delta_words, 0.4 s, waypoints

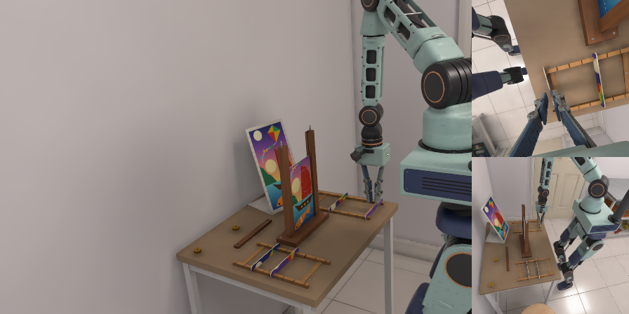R 377 645 1352, 0 100 0, -79 0 61, 14. Base. Camera 703, -4 32 95, 99 12 0

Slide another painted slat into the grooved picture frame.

R down 31 away 1 tipaway 0 B500500500
